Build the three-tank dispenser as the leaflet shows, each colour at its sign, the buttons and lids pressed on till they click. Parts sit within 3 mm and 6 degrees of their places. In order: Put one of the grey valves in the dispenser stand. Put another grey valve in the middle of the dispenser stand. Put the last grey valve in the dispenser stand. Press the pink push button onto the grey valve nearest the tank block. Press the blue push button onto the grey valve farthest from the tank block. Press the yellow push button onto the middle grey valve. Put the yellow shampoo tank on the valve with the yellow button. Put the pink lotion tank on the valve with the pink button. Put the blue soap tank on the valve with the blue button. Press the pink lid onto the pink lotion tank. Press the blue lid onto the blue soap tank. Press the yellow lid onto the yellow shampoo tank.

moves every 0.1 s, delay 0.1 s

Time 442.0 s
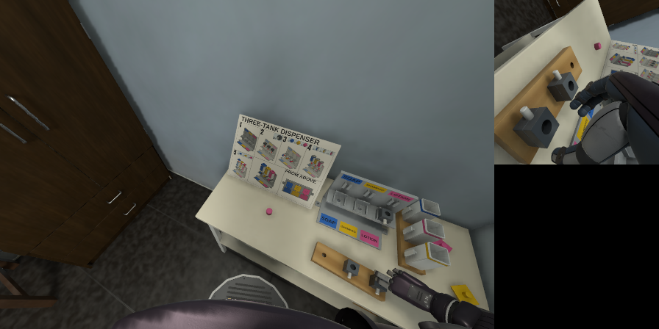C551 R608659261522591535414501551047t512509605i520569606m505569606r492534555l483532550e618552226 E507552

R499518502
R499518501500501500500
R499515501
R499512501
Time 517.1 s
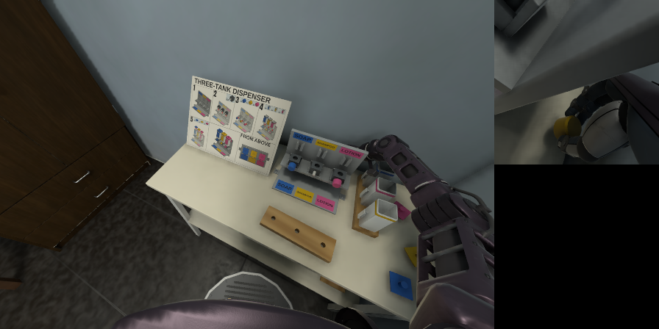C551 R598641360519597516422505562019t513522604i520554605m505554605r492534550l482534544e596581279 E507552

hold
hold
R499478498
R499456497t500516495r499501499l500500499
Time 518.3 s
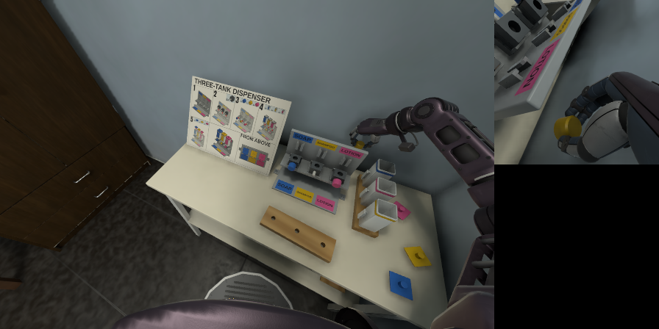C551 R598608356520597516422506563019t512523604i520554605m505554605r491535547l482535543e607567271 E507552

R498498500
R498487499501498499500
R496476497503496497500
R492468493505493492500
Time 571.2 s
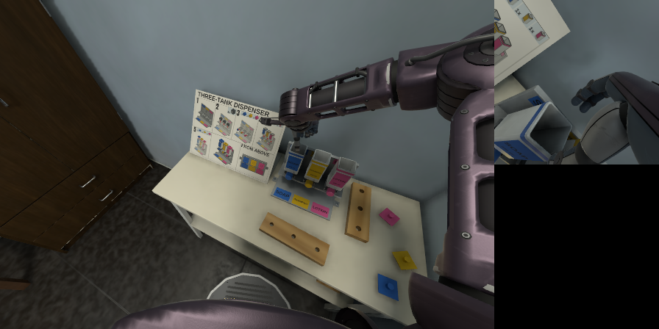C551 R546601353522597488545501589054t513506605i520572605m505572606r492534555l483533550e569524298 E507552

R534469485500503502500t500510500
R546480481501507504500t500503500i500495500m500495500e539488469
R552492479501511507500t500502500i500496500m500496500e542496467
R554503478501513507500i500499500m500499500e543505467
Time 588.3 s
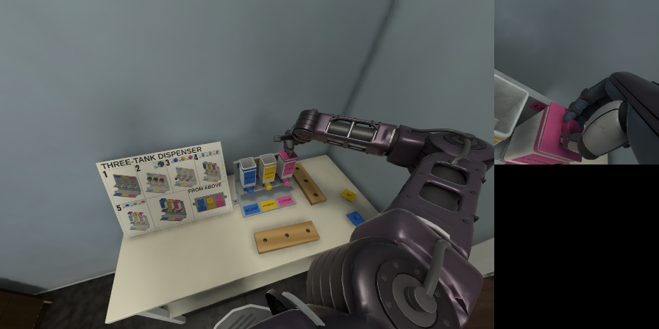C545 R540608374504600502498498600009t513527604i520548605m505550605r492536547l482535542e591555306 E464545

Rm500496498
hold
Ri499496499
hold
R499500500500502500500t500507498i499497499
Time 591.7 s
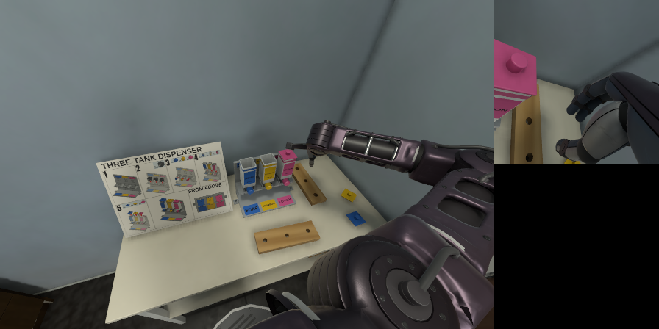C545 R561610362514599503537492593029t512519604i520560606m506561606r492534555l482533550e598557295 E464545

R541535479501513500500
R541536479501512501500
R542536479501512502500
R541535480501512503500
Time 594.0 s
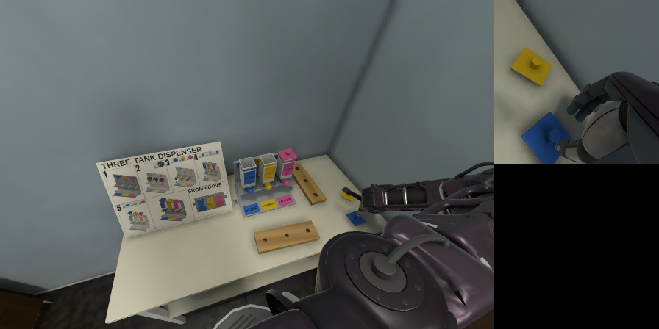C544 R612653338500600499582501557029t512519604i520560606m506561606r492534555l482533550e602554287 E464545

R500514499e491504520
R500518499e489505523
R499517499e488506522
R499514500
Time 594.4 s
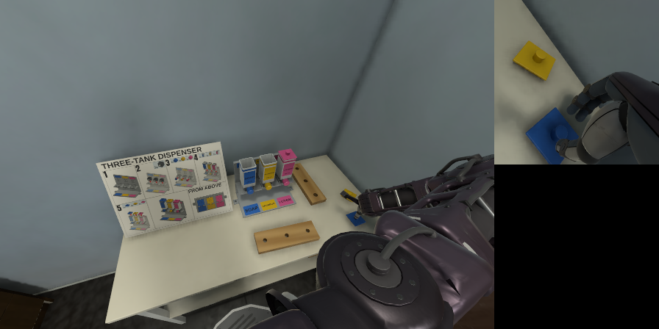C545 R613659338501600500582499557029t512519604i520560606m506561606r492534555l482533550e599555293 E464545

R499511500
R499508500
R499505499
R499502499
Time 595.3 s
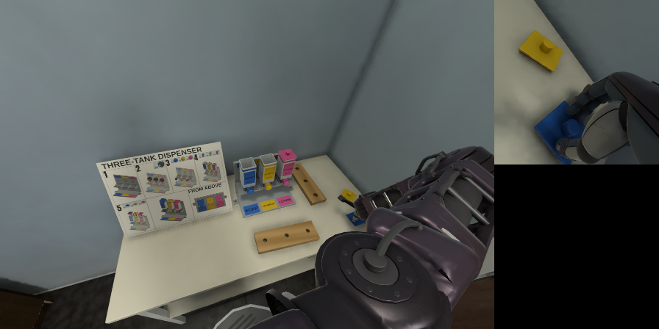C544 R613664338501600500582499557025t513520605i520558606m506558606r492534555l482533550e595558300 E464545

Rt500504500i500493500m500494500
Rt500504500i500494500m500494500
Rt500504500i500493500m500494500
Rt500505500i500493499m500494499
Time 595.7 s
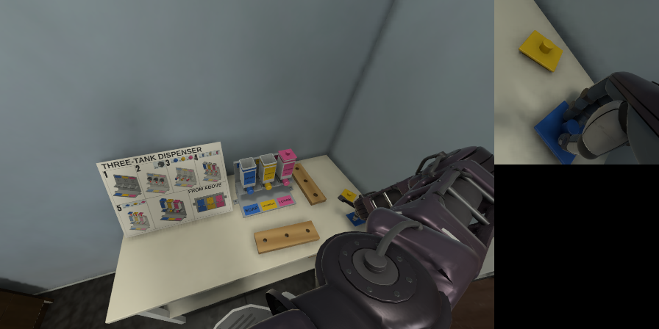C544 R613664338501600500582499557013t513525605i520550606m506551606r492534555l482533550e595558300 E464545

Rt500501499i499495499m500498499
Rt501508498i499496498m500497498
Rt501515495i498494497m499494497r500500498l500500498
Rt502517495l501500498
R499497500t501513496r500500497
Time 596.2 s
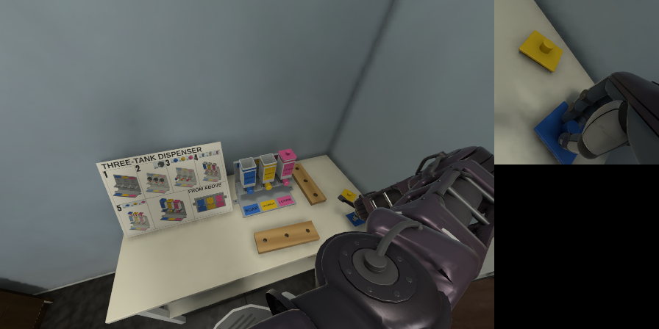C544 R613664338501600500582499557010t513526604i520548605m505549605r492534554l482533549e595558300 E464545

R499494500l501500498
R499490499r500500498e504494496
R499487499r500500498l500500498e505491494
R499484499e506490491
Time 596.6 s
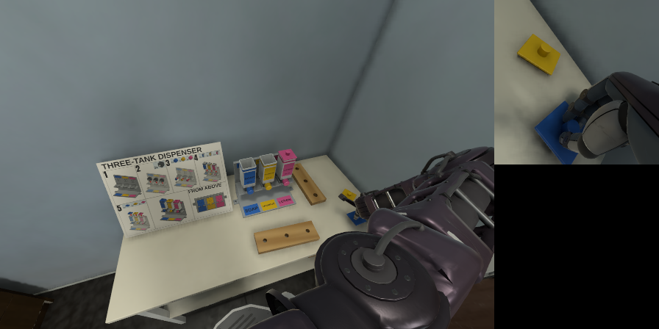C545 R613662338501600500582499557009t513526604i520548605m505549605r492534552l483533547e596557298 E464545

R499484500r500500498l500500498
R499489500
Rr500500498l500500498
hold
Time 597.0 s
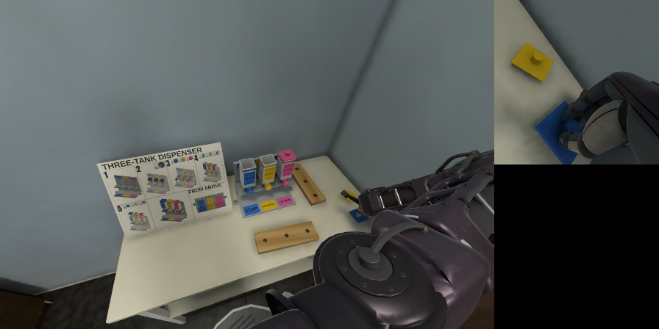C544 R613657338501600500582499557009t513526604i520548605m505549605r492534550l482533545e599554294 E464545

hold
R496488501r500501499l500501499
R491475501
R482463503
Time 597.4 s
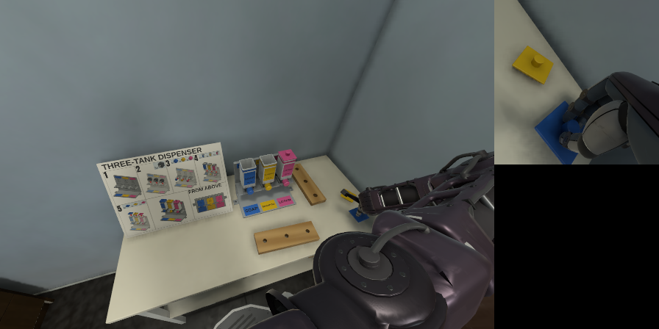C545 R612655338501600500582499557009t513526604i520548605m505549605r492534548l482534544e599553293 E464545

R472458505500499500500r499501499l500501499
R467459507500493500500t501514496i498493498m500493497
R465464507499487499500t501516494i498492497
R462467508499483498500m500492496r500501499
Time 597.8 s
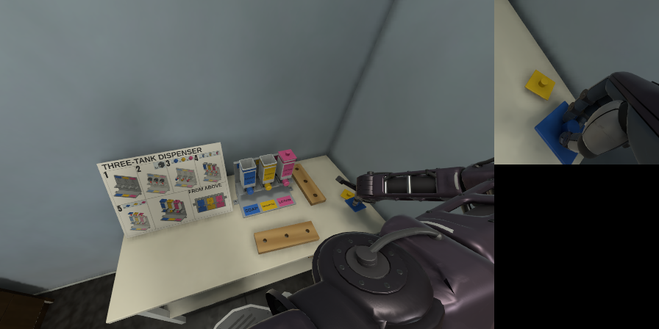C544 R601638341501600500579499562009t513527604i520548606m505549605r491535547l482535543e603546285 E464545

R460468508499481498500
R457467509499480498500
R455468510498480498500
R453469510498480499500
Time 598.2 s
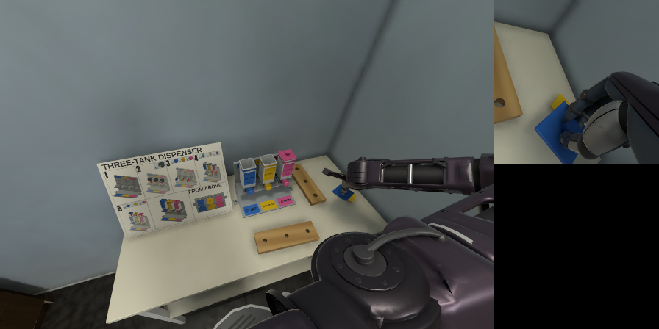C544 R585625344505600499559498580009t512527604i520548605m505549605r492536547l482535543e603542282 E464545

R451470511498480499500
R450471511498481500500
R448472512498481500500
R448473512499481500500
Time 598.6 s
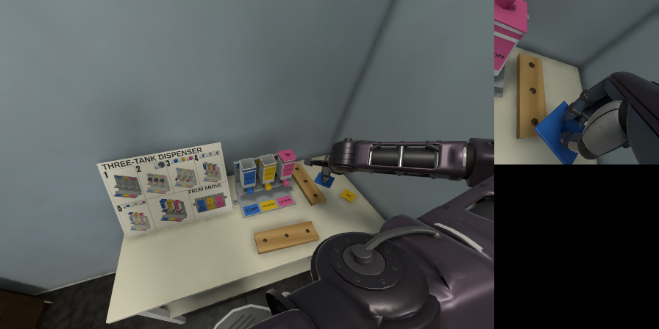C544 R563611349506600497532500595009t512527604i520548605m505549605r492536547l482535542e601542287 E464545

R447474511499481500500
R447476511499482501500
R446478512499481501500
R446480513499481502500
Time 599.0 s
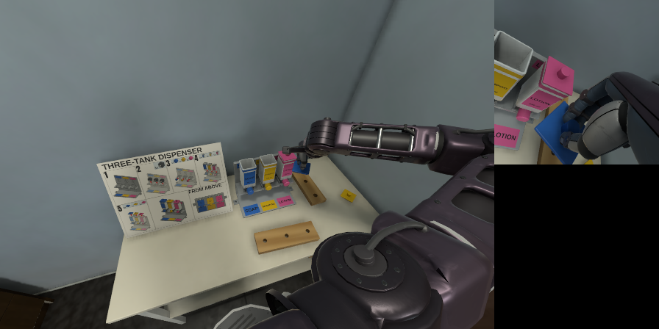C544 R544602353507600497509502600009t512527604i520548605m505549605r492536547l482535542e598546295 E464545

R447482512499481502500
R448486511500480502500
R449490511500480502500
R454495510500480503500
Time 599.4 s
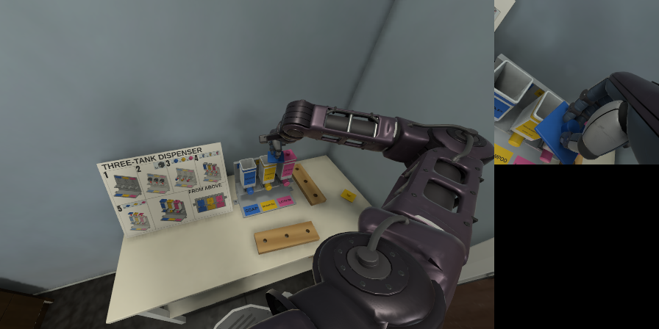C545 R523596359505600498480503598009t512527604i520548605m505549605r492536547l482535542e589554308 E464545

R458500509500480503500
R466507507501481503500
R472513505501483503500
R480520503501489502500
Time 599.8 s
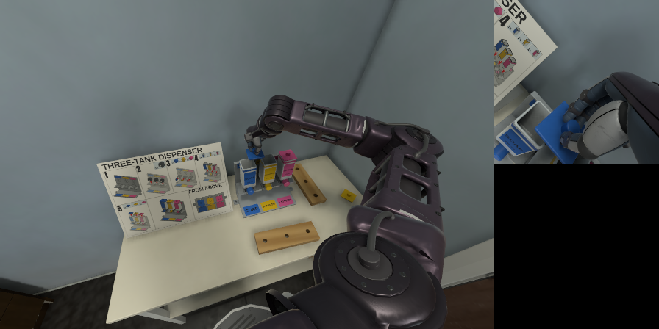C545 R507597363502600499454502589009t512527604i520548605m505549605r492536547l482535542e580559317 E464545

R487523502
R494516500
hold
hold
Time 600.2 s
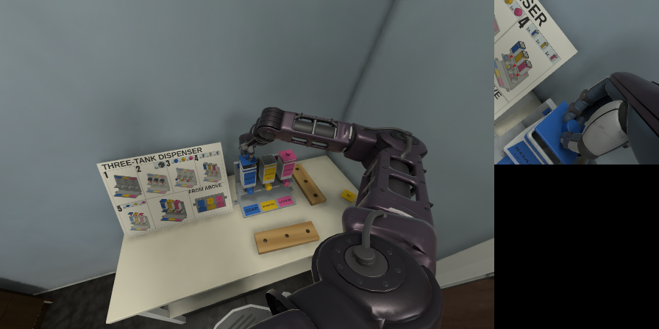C545 R502604363501600499448501586009t512527604i520548605m505549605r492536547l482535542e577563319 E464545

hold
hold
hold
R500499499
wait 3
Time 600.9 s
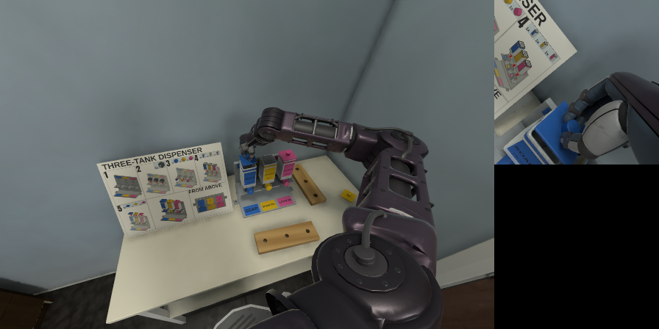C545 R502604363501600500449501586009t512527604i520548605m505549605r492536547l482535542e577563319 E464545

R499502499500500501500
R499505499
R500506499500501501500
R500505499
R499504499
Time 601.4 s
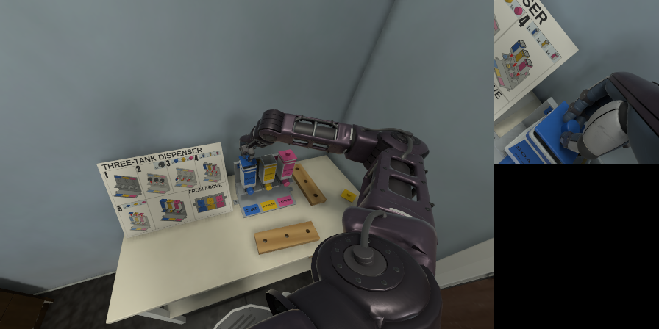C545 R502606364499600500449500586009t512527604i520548605m505549605r492536547l482535542e578563319 E464545

R499505499
R499505499
R499505499
hold
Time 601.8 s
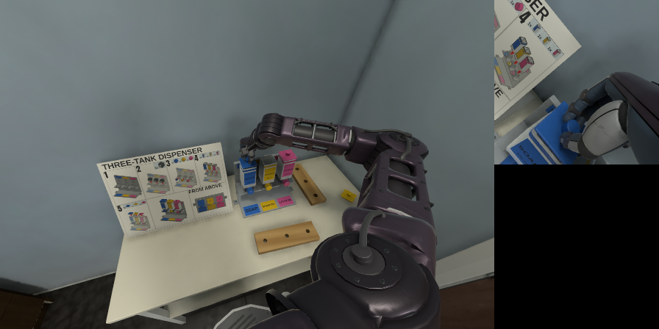C545 R502608363499600500449500586009t512527604i520548605m505549605r492536547l482535542e578563318 E464545

hold
hold
R500502499t503524491i497488495m499489495
R500505499t504528488i497486494m499487493
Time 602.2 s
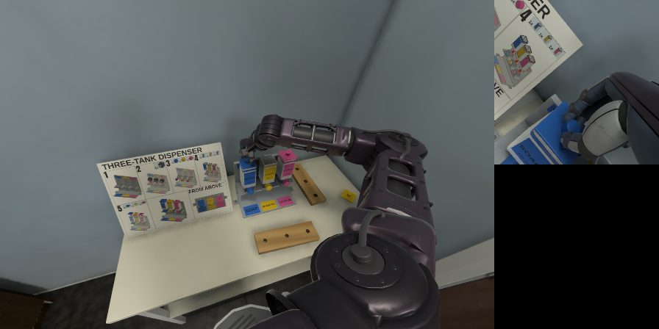C545 R502609363499600500449500586009t512527604i520548605m505549605r492536547l482535542e577564319 E464545

R500506499t504529487i497485494m499486493
R500509499
R500511499
R499513500
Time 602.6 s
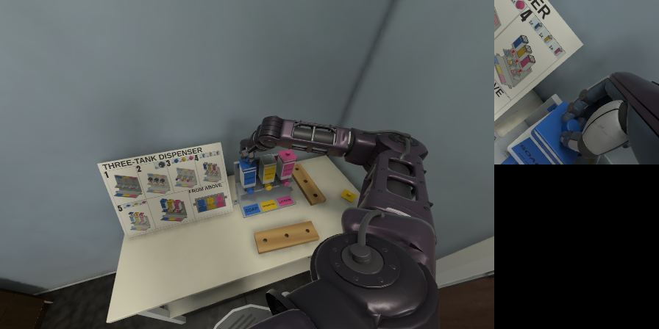C544 R502609364498600501449499586007t513527604i521546605m504548605r492536547l482535542e578564319 E464545

R499513500
R499514500
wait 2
R499510500t502523491i496489495m501489495
R499506499t502519493i496491496m501491496
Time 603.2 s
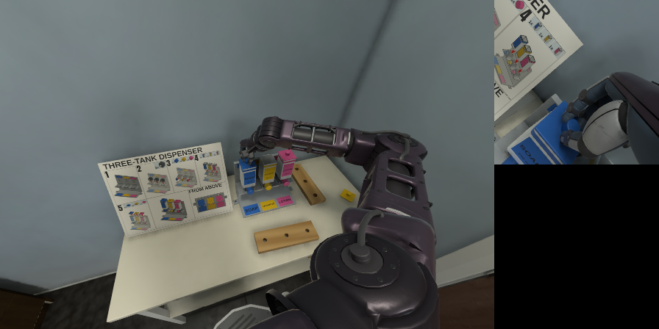C544 R502609365498600501449498586007t513528604i522546605m504548605r492536547l482535542e577564320 E464545

R499502500t502516495i497492497m501492497
R499500499t501514495i497493497m500493497
R499497499t501513496i498493498m500494497
R499496498t501512496i498494498
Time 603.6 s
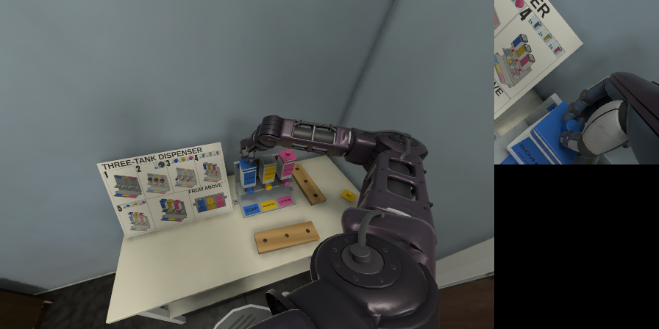C545 R502609364499600500449500586008t513527604i521547605m505548605r492536547l482535542e578564318 E464545

R499496499m500495498
Rt500511497
Rt500510497
Ri499494498
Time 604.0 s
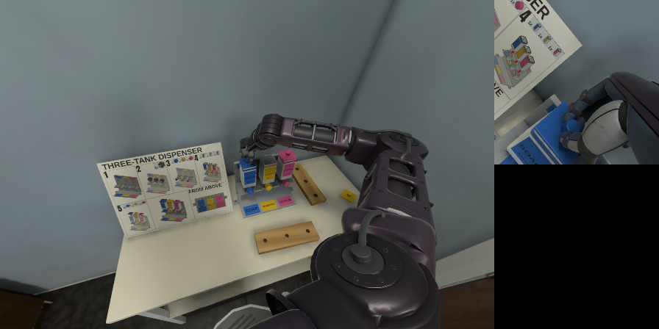C545 R502608363499600500449500586009t513527604i520548606m505549605r492536547l482535542e578564318 E464545

hold
R499500499
R499501499500501500500
R499502499t501510497i498495498
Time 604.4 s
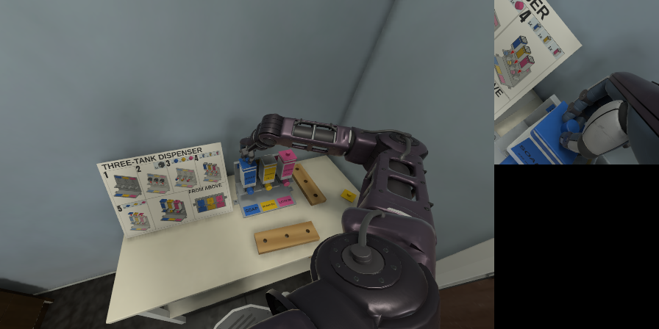C545 R502608363499600500449500586009t513526604i521548606m505549606r492536547l482535542e578564318 E464545

hold
hold
hold
R500500499t501507499i499496499m500496499
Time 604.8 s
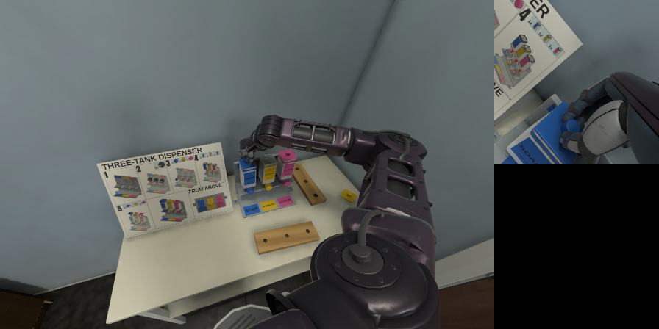C545 R502609363499600499450500587009t513526604i521548606m505549606r492536547l482535542e577564318 E464545

Rt500502500i500499500m500499500
Rt500499500i500501500m500501500
R499500499t500497500i500504500m500504500
Rt500495499i500507499m500507499
Rt500490499i500513499m500513499r500500501l500499501
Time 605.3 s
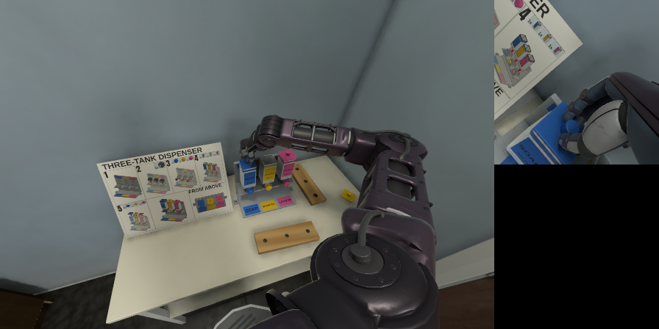C545 R502609364499600500450500587013t513524605i521550606m505550606r492536547l482535542e577564319 E464545

Ri499509500m500510500r500498505l500498504
Rt500497500m500505500r500499504l500499503
R499498499r500499506l501499505
R499490499t500503501m500499500
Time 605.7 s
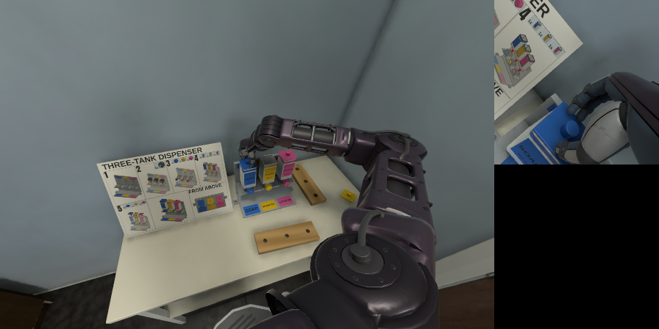C545 R502609364499600500450500587032t513516604i520561605m505561605r492534550l482533545e577564318 E464545

R501481499r500499504l501500503
R506474499t500501500r500500502
R512472500500502500500l500500502
R519478501498509499500r500500501
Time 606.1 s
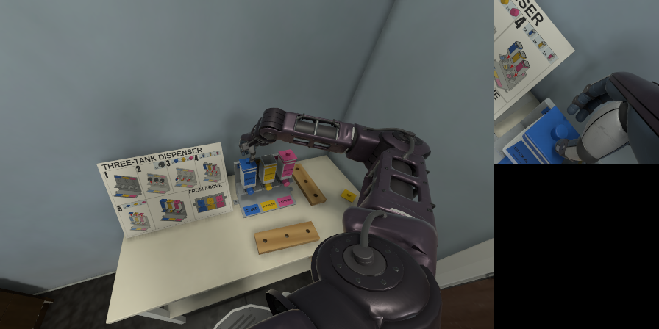C545 R503602364499600500450500587029t513518605i520561606m505560605r492534555l482533549e578562318 E464545

R527484503497516498500
R534490503497519498500
R540494504498520498500
R545498504498520498500
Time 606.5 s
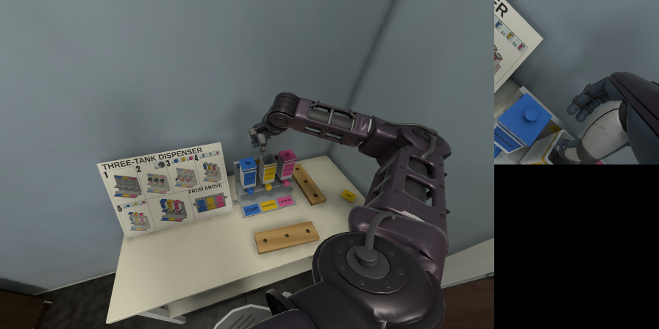C545 R514595365500600496467503594029t513518604i520560606m505560605r492534556l482533550e583558315 E464545

R550502504498520498500
R552506503498519498500e520488478
R554509503499519497500e519489477
R555512503499518497500e516490478
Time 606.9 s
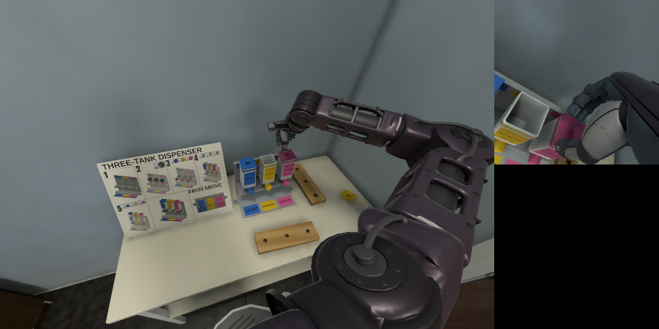C544 R534596366501600493495507600029t513518604i520560606m505560605r492534556l482533550e591552307 E464545

R555514503499517498500e514487478
R553518502500517498500e512488480
R552520502500517498500
R551522502501516498500
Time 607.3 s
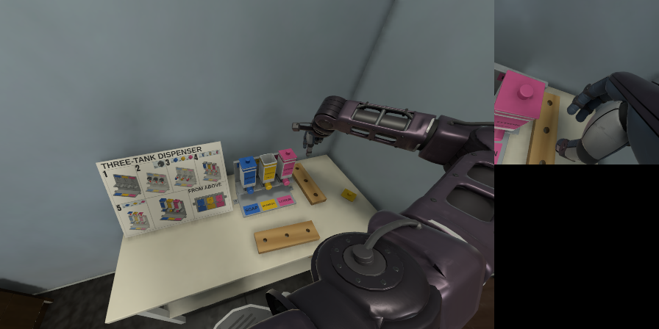C545 R557601368502600492520508598029t513518604i520560606m505560605r492534556l482533550e596547298 E464545

R550524501501516498500
R549527500501516498500
R548528500501516498500
R546531499502516499500
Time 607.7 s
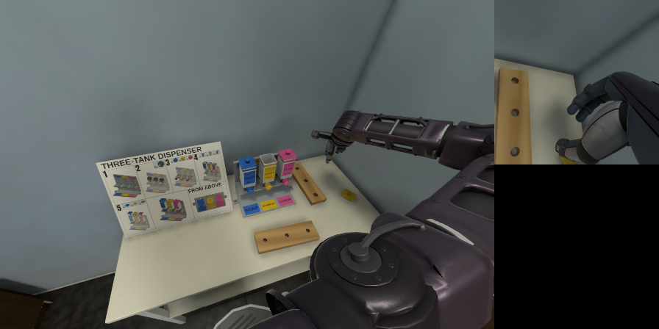C544 R579611368502600492542506590029t513518604i520560606m505560605r492534556l482533550e598544293 E464545

R545533499502516499500
R544536498503517499500
R542538498503518499500
R538539497503518499500
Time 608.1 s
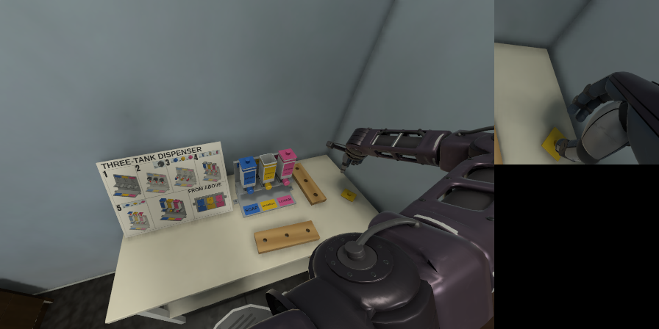C544 R598625368501600494562504578029t513518604i520560606m505560605r492534556l482533550e598546295 E464545

R534540497503519500500
R529541497504518500500
R522540497503516500500
R514534498502510500500
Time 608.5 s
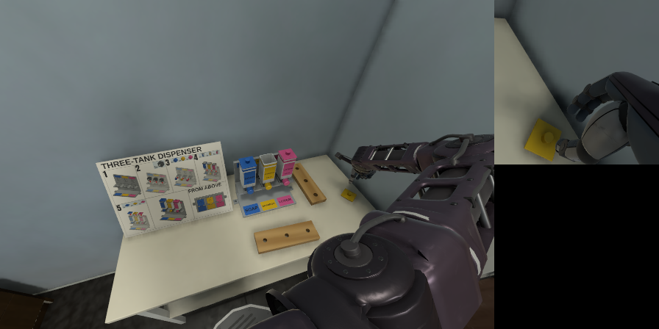C545 R613642367500600498580501560029t513518604i520560606m505560605r492534556l482533550e594553302 E464545

R507526498
R502515498
hold
hold
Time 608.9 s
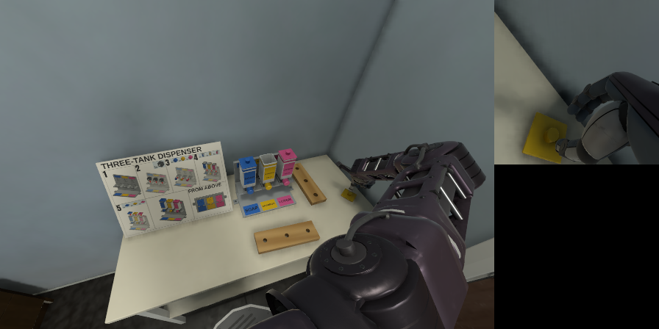C545 R617653366500600500585500552029t513518604i520560606m505560605r492534556l482533550e590561306 E464545

R499500500
R500506500
R500513500
R499517500
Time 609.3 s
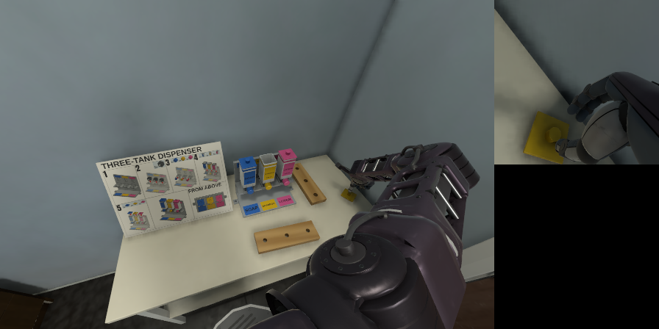C545 R617655366500600500585500552029t513518604i520560606m505560605r492534556l482533550e590562307 E464545

R499517500
R499514499
R499511499
R499507499
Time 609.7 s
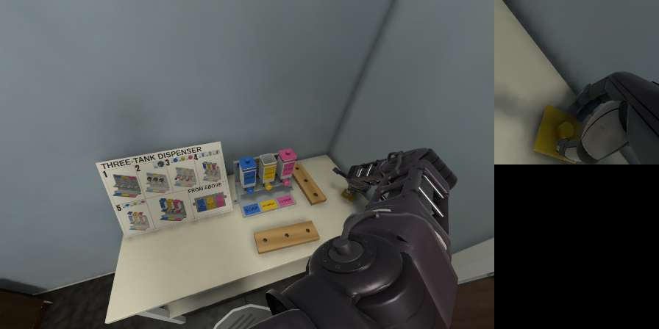C545 R618662367500600500585500552029t513518604i520560606m505560605r492534556l482533550e587567309 E464545

R498505499
hold
R499500499
hold
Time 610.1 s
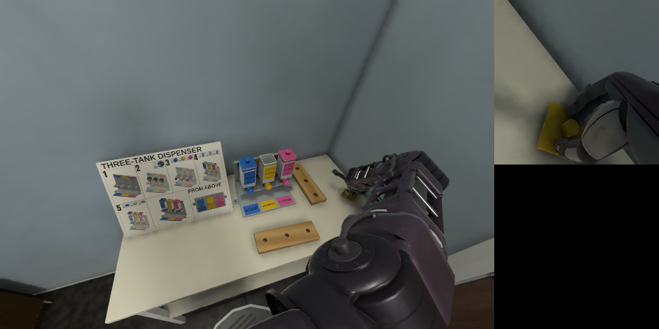C545 R617664367500600500585500552029t513518604i520560606m505560605r492534556l482533550e585570310 E464545

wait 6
Rt500505500i500494500m500495500
hold
Ri500494500m500495500
Rt500504500i500493500m500495500
Rt500503500i500494500m500495500
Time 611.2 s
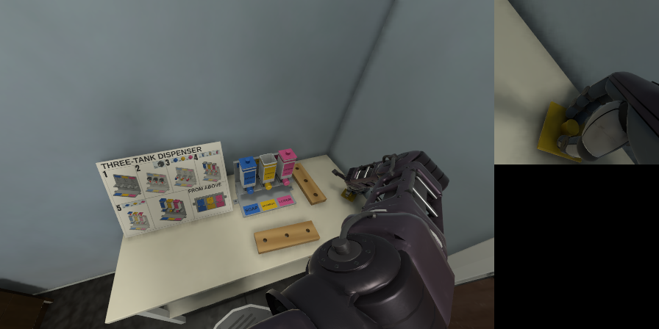C545 R617664367500600500585500552020t513523604i520555606m505556605r492534556l482533550e585570310 E464545

Rt500503500i500493500m500495500
Rt499504500i500493499m500495500
Rt500499500i500498499m500495500
Rm500497500
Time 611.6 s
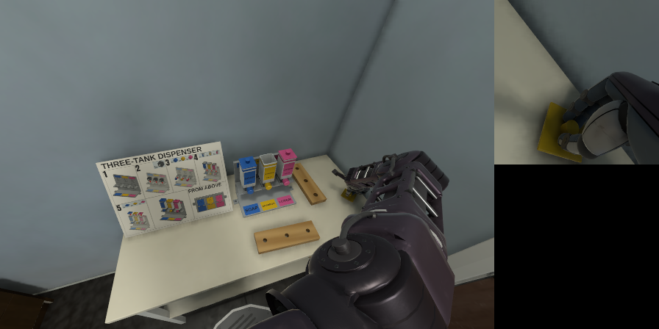C545 R617664367500600500585500552012t513525605i520549606m505550606r492534556l482533550e585570310 E464545

Rt501508498i499496499m500498499r500500499l500500499
Rt501515496i499493498m500497497r500500497l500500498
Rt501515496m500496497l501500498
R498498499m500495497l501500498
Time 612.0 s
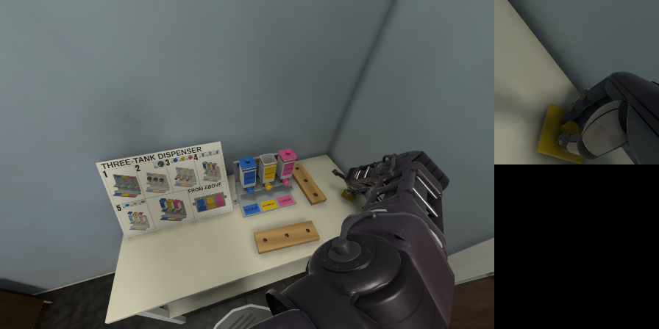C545 R617664367500600500585500552010t513525605i520547606m505549605r492534555l482533550e585570310 E464545

R498496499i498493498r500500498l501500498
R499492499r500500498
R499488499m499494498r500500498l500500498
R499485499
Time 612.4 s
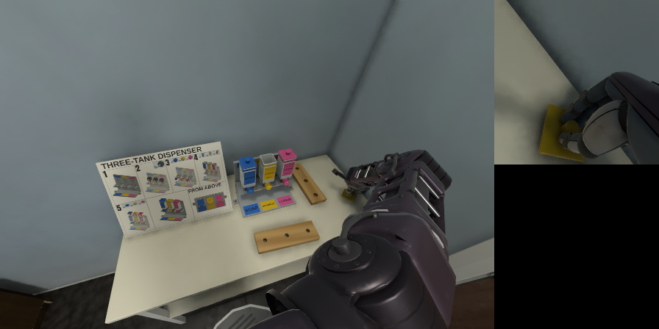C545 R617662367500600500585500552010t512526604i520547606m506549605r492534552l483533547e586568310 E464545

R499483499r500500498l500500498
R499486499
hold
R498498499r500501498l500501498
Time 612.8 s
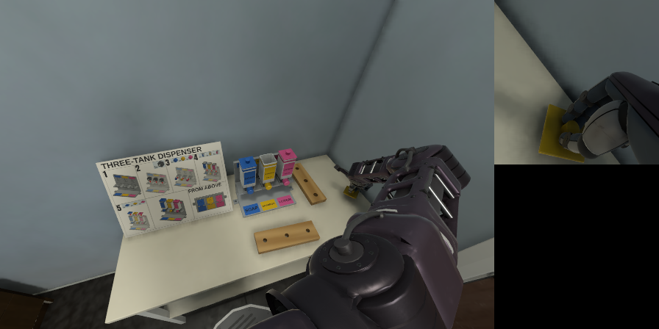C545 R617657367500600500585500552009t512526604i520547606m505549605r492534550l482533545e589564308 E464545

hold
R499499499
R499491499500499499500
R497477499500496497500t502512496r499501499l500501499
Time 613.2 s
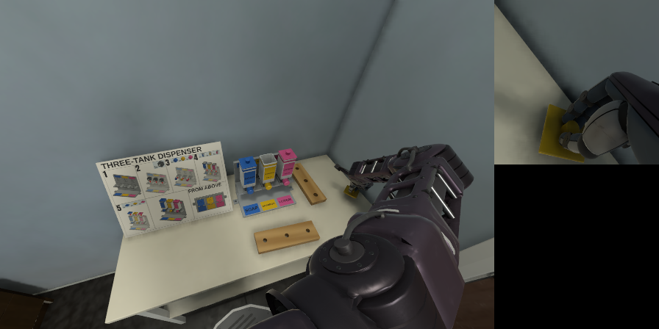C545 R617656366500600500585500552009t512526604i520547606m505549605r492534548l482534543e589563308 E464545

R493461499500493495500
R488450499500491494500
R481446499499490494500t502514496i498492497m500494497r500501499e517473476
R475446499499489494500t502515495i498491496m500493496
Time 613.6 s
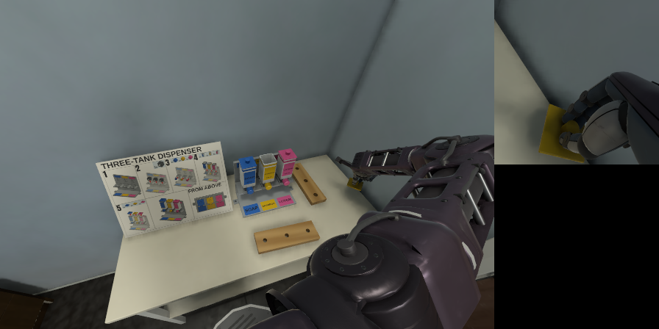C545 R614640366507600500579494561009t513526604i520547606m505549605r491535547l482535543e594554302 E464545

R469450499499489495500t502517494m500492496r500501500
R465453499498488496500
R460456500498488498500
R456460500498487499500
